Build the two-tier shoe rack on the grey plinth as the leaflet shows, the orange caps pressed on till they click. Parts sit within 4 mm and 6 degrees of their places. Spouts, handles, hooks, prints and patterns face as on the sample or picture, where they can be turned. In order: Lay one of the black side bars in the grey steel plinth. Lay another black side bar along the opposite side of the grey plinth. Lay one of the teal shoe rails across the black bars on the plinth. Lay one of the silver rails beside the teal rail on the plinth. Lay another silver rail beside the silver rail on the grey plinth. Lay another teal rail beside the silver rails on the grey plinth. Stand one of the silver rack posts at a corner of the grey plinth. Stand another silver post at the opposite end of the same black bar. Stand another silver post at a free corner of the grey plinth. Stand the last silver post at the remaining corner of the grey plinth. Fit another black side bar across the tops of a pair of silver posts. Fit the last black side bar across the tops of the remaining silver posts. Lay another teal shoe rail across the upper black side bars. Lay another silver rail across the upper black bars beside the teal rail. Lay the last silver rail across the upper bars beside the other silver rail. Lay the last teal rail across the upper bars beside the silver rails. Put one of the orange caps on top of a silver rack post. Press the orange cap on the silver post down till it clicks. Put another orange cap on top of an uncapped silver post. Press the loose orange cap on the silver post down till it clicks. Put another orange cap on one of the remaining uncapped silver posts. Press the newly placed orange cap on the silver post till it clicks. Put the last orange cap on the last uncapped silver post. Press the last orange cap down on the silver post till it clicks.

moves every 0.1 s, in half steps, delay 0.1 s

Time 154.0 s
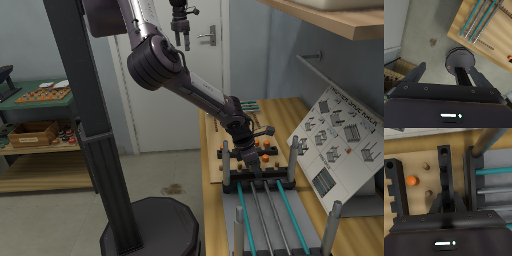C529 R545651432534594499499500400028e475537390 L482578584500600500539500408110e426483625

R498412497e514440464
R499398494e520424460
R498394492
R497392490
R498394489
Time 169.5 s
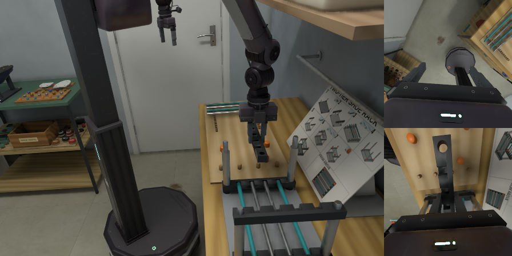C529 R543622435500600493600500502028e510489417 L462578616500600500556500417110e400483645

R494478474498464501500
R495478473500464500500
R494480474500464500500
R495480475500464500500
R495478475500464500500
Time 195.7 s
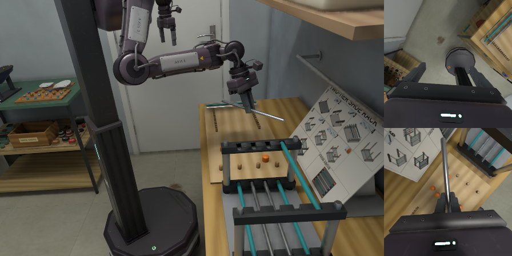C529 R543609461522594474422500437011e448557445 L462578617500600500556500417110e400483645

R502468406498536501500
R503474403500536500500
R502484401499536498500
R500492398497536499500
R502496394498536501500
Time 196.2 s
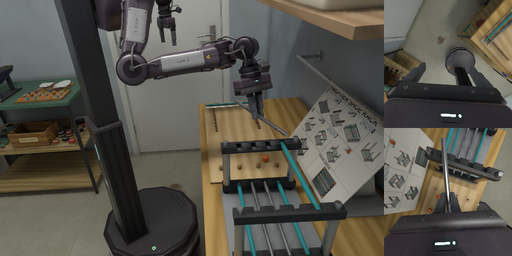C529 R544603437512594468407500464011e449559448 L462578617500600500556500417110e400483645

R501502392500534500500
R500506391499530498500
R502506390499526498500
R503502391498520501500
R502502394498516501500
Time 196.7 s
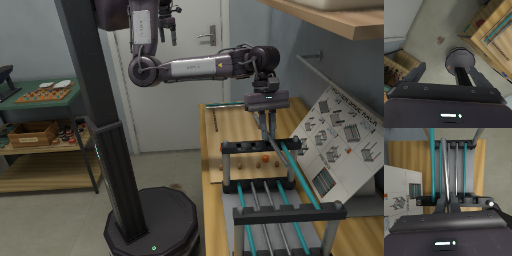C529 R545604404501594466400500495011e462562451 L462578617500600500556500417110e400483645

R503504396499510498500
R504508405
R502514433
R502518464
R501510486
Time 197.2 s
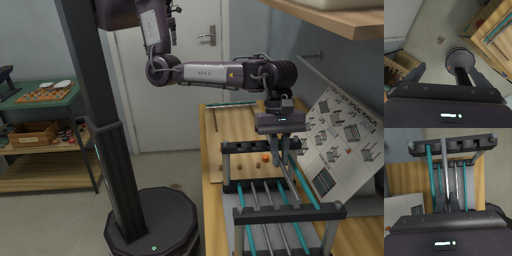C529 R546608383500594466400500500011e472562452 L462578616500600500556500417110e400483645

R498500497
hold
hold
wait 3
R497498502
hold
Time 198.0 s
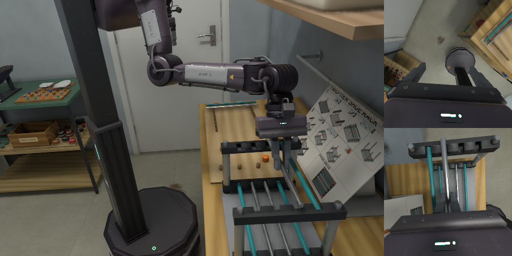C529 R546608382501594466400500499011e473562452 L462578616500600500556500417110e400483645

hold
hold
R498504501
R498510504498502501500
R498514504
R498516501500500500500
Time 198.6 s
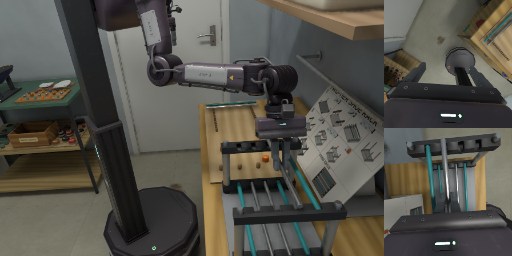C529 R546610383500594465400500500011e473562452 L462578616500600500556500417110e400483645

R498518501
R498516501
R497510499
hold
hold
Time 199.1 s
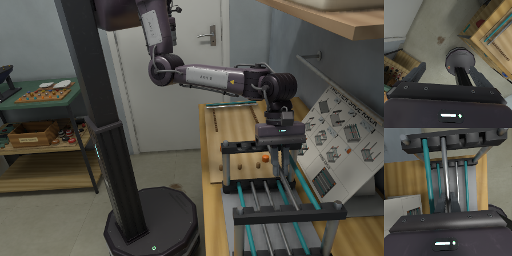C529 R546614383500594465400500500011e474562454 L462578617500600500556500417110e400483645

hold
R497500499500500500512
hold
hold
hold
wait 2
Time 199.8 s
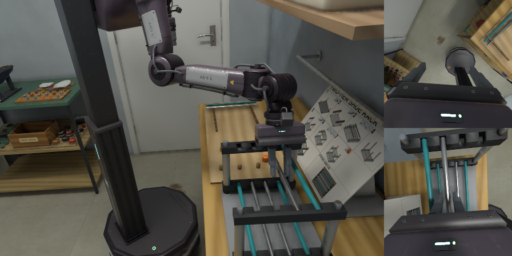C529 R546614383500594465400500500023e474562454 L462578616500600500556500417110e400483645

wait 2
R497480499
R497464507
R495460535500498500500
R495464570
R494474592498492501500
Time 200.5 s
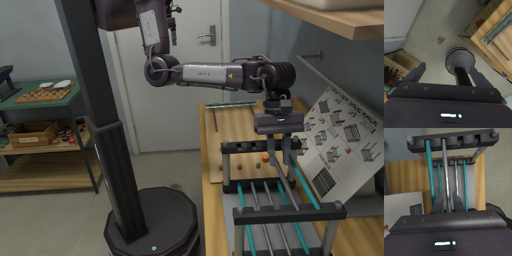C529 R545607388500594465400500499023e471562452 L462578616500600500556500417110e400483645

R495486601498486504500
R494494604496482505500
R494500604494478506500
R494506604494474506500
R495512601494472506500
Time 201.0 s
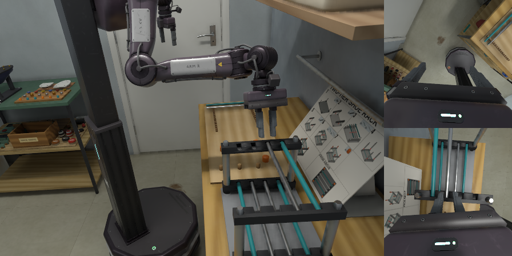C529 R544605420503592461402495480023e456558444 L462578617500600500556500417110e400483645

R496520603494470506500
R496524600495470503500
R498526599495468503500
R498528599495466503500
R497528597497464502500
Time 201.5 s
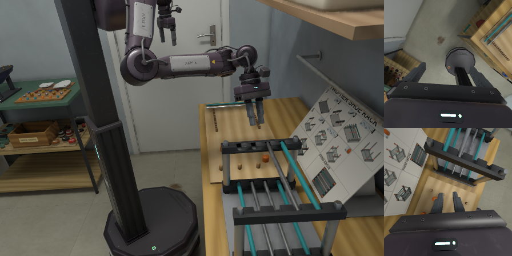C529 R544612448512589457413489453023e459553434 L462578617500600500556500417110e400483645

R499526596497464502500
R499526596498464501500
R499526596500464500500
R500526598502464499500
R499526596503464498500
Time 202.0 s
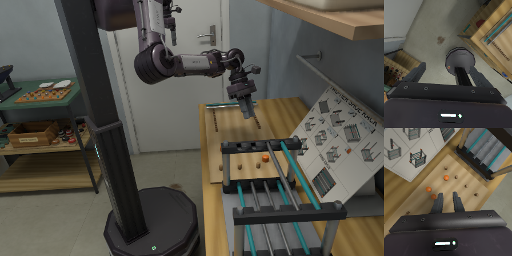C529 R543620475525589461434487426023e472552433 L462578617500600500556500417110e400483645

R498526599504464500500
R497526602507466500500
R496528603508466502500
R494528604508466502500
R495528605508466502500
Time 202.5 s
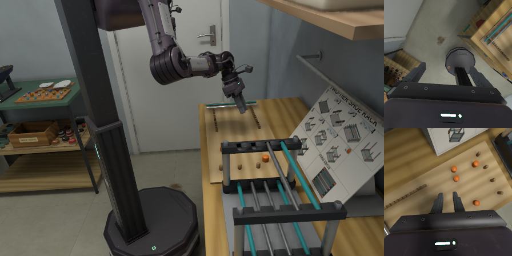C529 R543628503535590476462491408023e478557443 L462578617500600500556500417110e400483645

R495528605509468504500
R494528604509472504500e502524559
R493528602509474504500e506520561
R493528602508476505500
R494526604508478505500
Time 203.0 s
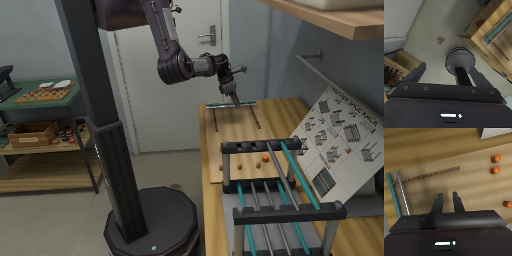C529 R542636533536593493489497401023e481563460 L462578617500600500556500417110e400483645

R493526602507482503500
R494528599505486504500
R493526595504492502500
R494524587
R497516565
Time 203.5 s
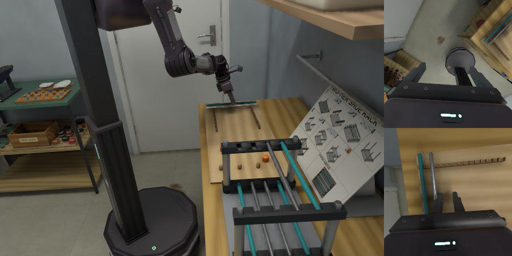C529 R540644561534594499499500400023e484564484 L462578617500600500556500417110e399483645

R497510541
R497504518
hold
hold
hold
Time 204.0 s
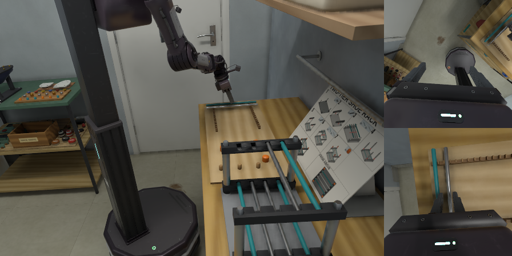C529 R540646567534594500499500400023e485563490 L462578617500600500556500417110e400483645

hold
hold
R500500496
hold
hold
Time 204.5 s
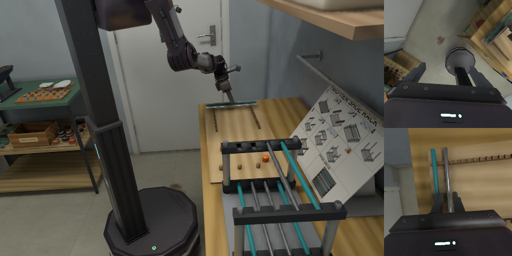C529 R540646567534594500499500400023e485563490 L462578617500600500556500417110e399483645

hold
R500516496
R499532494
R498534497
R499530498
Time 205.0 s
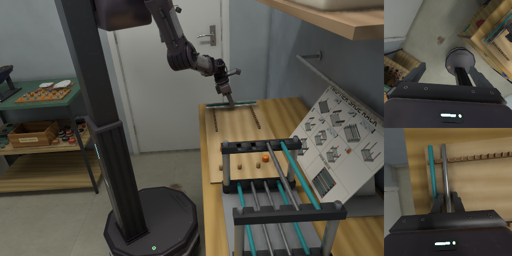C529 R540652566534594500499500400023e484563492 L462578617500600500556500417110e399483645

R499518498
hold
hold
R498498497500500500484
hold
hold
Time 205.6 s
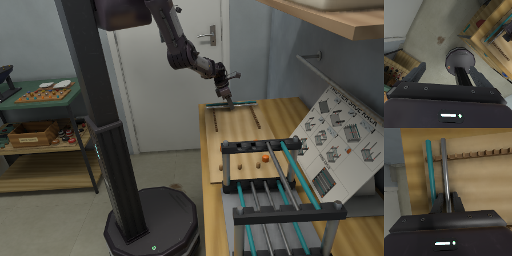C529 R540654566534594500499500400023e484562494 L462578617500600500556500417110e399483645

hold
hold
hold
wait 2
R500482496
R499462491
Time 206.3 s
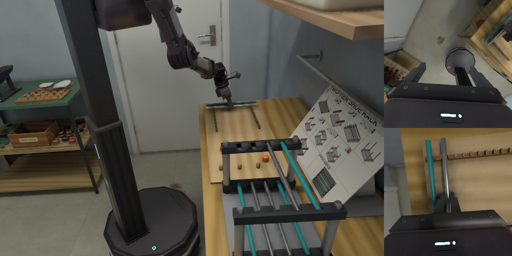C529 R540654566534594500499500400011e484562494 L462578617500600500556500417110e399483645

R499450468
R498446438500502500500
R499452412500506500500e494506411
R501460400500512500500
R500462395500518500500
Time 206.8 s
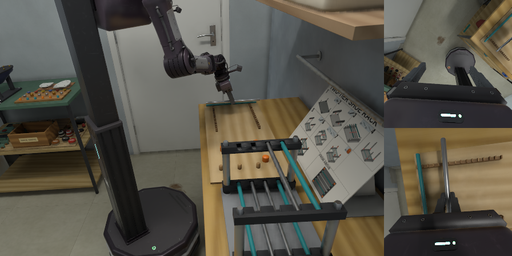C529 R540640549534594498495500400011e482565471 L462578617500600500556500417110e400483645

R499462396499520498500
R499464396499524498500
R498464394498526501500
R498464394498528501500
R498464394500530500500
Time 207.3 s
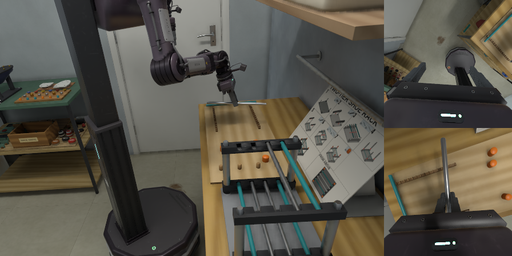C529 R539629520533594490472500404011e473561451 L462578617500600500556500417110e399483645

R499464396500532500500
R498464394499534498500
R497464397497534499500
R497464397498536501500
R497464397500536500500
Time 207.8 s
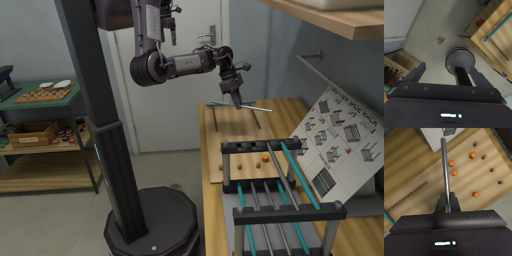C529 R539619491528594480443500418011e460556440 L462578617500600500556500417110e400483645

R495466398499536498500
R495466401497536499500
R496464400498536501500
R496466400500536500500
R495470398500536500500
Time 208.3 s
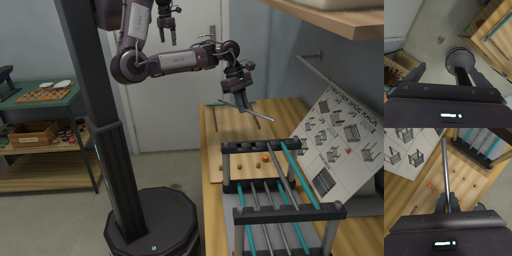C529 R538609463520594472418500443011e447554440 L462578617500600500556500417110e400483645

R494474396500536500500
R495480394497536499500
R497488393497534499500
R498492392500532500500
R494496392500532500500
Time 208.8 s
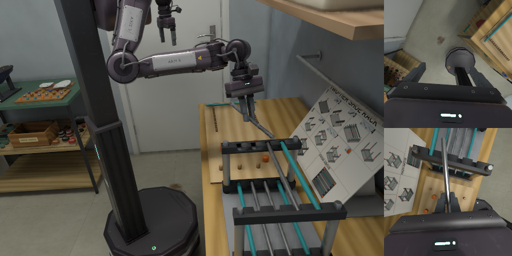C529 R536604434509594467404500473011e444558449 L462578617500600500556500417110e400483645

R494498392498528501500
R496500391498524501500
R497500393499522498500
R497500393499518498500
R498502392498514501500
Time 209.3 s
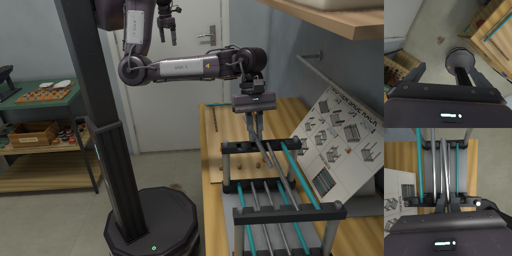C529 R535604404501594466400500496011e453562455 L462578617500600500556500417110e400483645

R499504396
R499506405
R501514434499500498500
R500518465
R499510487
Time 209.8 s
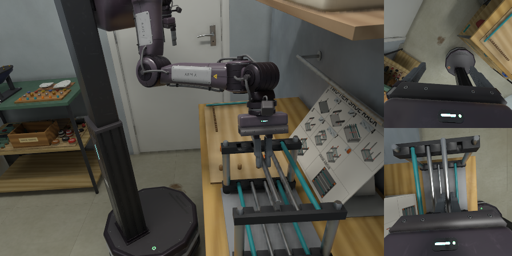C529 R535608382500594466400500500011e465563455 L462578616500600500556500417110e400483645

R499500498
hold
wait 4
R498498501
hold
hold
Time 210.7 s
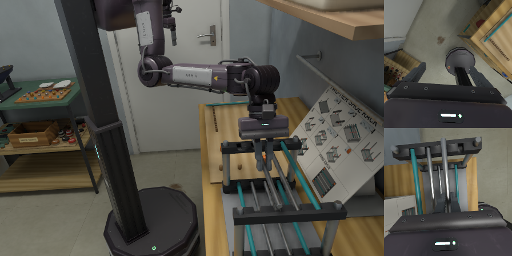C529 R535608382500594466400500500011e465563455 L462578617500600500556500417110e400483645

hold
R498506501
R498512504
R498514504
R498514501
R499516498
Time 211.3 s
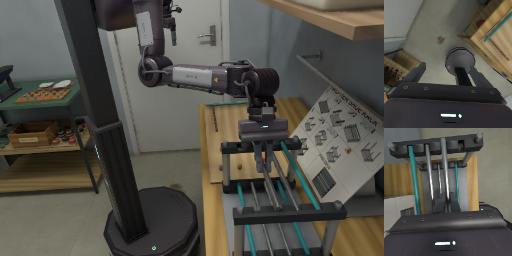C529 R535611383500594466400500500011e465564457 L462578617500600500556500417110e400483645

R497516499
R498510501
hold
hold
R497500499500500500512
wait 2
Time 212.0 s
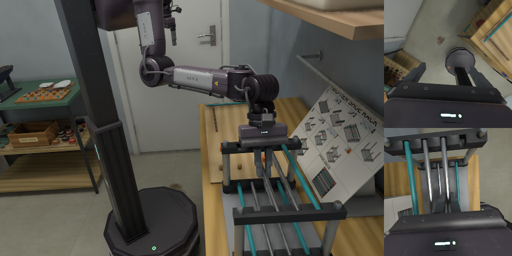C529 R535614383500594466400500500011e466564457 L462578617500600500556500417110e400483645

hold
hold
hold
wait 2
R498480501
R498462508
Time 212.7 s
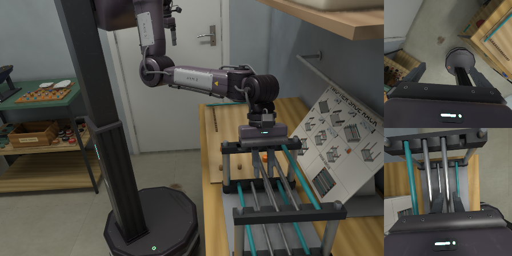C529 R535614383500594466400500500023e466564457 L462578617500600500556500417110e400483645

R499460538
R499468573498498501500
R499478596497490502500
R498488606498486504500
R499494608496482505500
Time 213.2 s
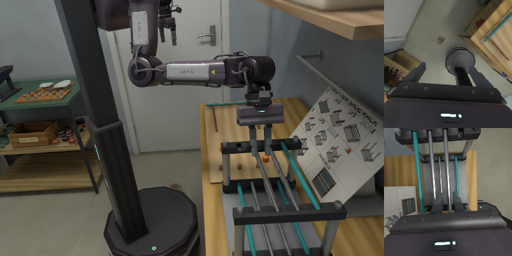C529 R536605400501593464400499495023e453562453 L462578617500600500556500417110e400483645

R500498605493478504500
R501506604491474505500
R502514606491472505500
R502520606493470504500
R503524603492468502500
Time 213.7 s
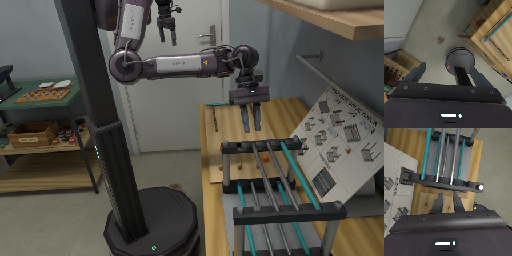C529 R536607430506590457404493472023e448552437 L462578617500600500556500417110e400483645

R504526605491466501500
R504528605491466501500
R505526602493464500500
R506526601495464499500
R506526601496464498500
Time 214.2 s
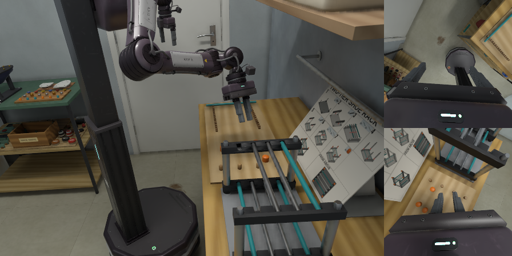C529 R537614459519586454418488444023e469545425 L462578617500600500556500417110e400483645

R506526601496462498500
R506526604498462497500
R507526605500462496500
R507526605502462496500
R509526609505464497500
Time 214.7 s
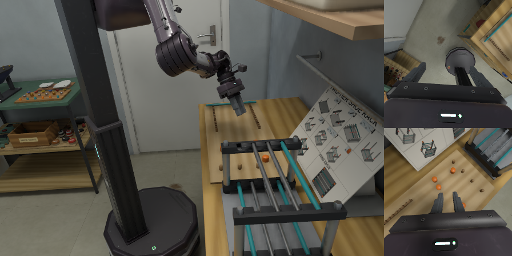C529 R538622488537584461442488419023e490547432 L462578617500600500556500417110e400483645

R505526611506464499500
R504526612509464499500
R503528610510466501500
R502528608508468502500
R500526609507472500500e512526567
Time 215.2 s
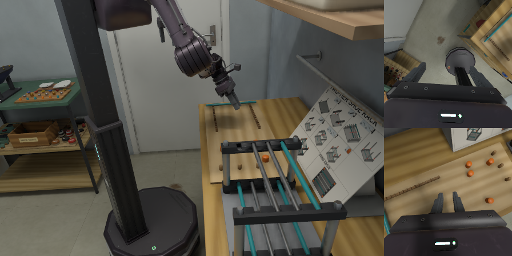C529 R540630518547586480472494404023e496554449 L462578617500600500556500417110e400483645

R500526609507474500500e510524571
R501526607507476503500e501524576
R500526605507478503500
R500526605507482503500
R498526606504486502500
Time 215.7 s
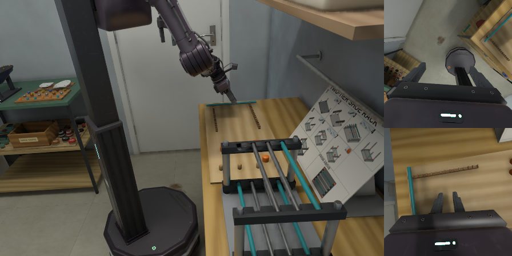C529 R540638549549587496495499400023e497560471 L462578617500600500556500417110e399483645

R499524600503492501500
R499522592
R499518568
R498510543
R499504517
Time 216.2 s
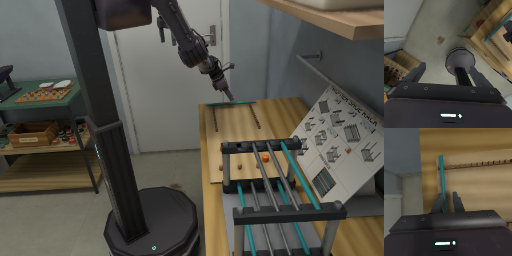C529 R540644573548588499499500400023e495559492 L462578617500600500556500417110e399483645

hold
R501498495
hold
hold
hold
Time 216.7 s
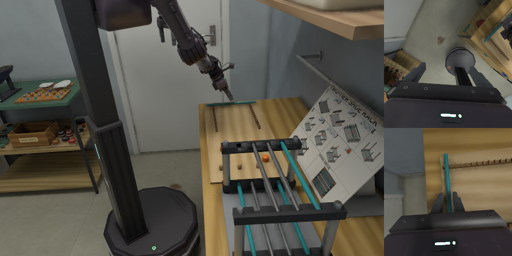C529 R540645575548588500499500400023e494559495 L462578617500600500556500417110e399483645

R498508497
R499518494
R500524496
R499528498500500500500
R498526497
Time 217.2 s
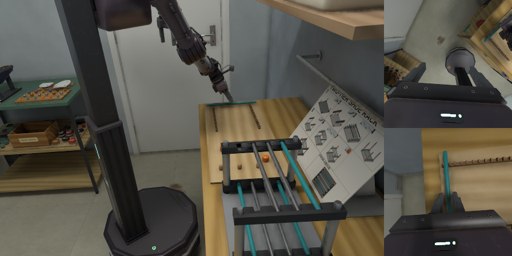C529 R540650575548588500499500400023e493558499 L462578617500600500556500417110e399483645

R498520497
hold
R499500498
R501498497500500500484
hold
hold
